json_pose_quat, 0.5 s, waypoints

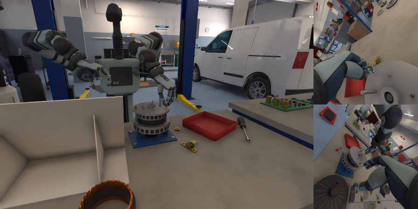R 483 -125 243, 9 19 -98, 41 89 21, 57, tips 13 5 105, 20 75 106, 5 74 106, -8 34 55. L 612 122 178, 1 -1 -100, -75 -66 0, 0, tips 16 -35 103, 18 -40 104, 3 -48 107, -11 -38 102. Base. Camera 1184 -108 384, -90 30 -33, 31 95 1
{"right": {"position": [0.483, -0.125, 0.243], "rotation": [0.025, 0.214, 0.971, 0.104], "gripper": 0.057, "thumb": [0.013, 0.005, 0.105], "index": [0.020, 0.075, 0.106], "middle": [0.005, 0.074, 0.106], "ring": [-0.008, 0.034, 0.055]}, "left": {"position": [0.612, 0.122, 0.178], "rotation": [0.002, 0.912, -0.410, 0.005], "gripper": 0.000, "thumb": [0.016, -0.035, 0.103], "index": [0.018, -0.040, 0.104], "middle": [0.003, -0.048, 0.107], "ring": [-0.011, -0.038, 0.102]}, "base": [0.000, 0.000, 0.000]}

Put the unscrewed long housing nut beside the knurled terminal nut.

{"right": {"position": [0.484, -0.124, 0.243], "rotation": [0.027, 0.213, 0.971, 0.101], "thumb": [0.013, 0.006, 0.104]}, "left": {"position": [0.612, 0.121, 0.189], "rotation": [0.003, 0.912, -0.410, 0.004], "thumb": [0.015, -0.044, 0.100], "index": [0.017, -0.036, 0.102], "middle": [0.004, -0.040, 0.103]}}
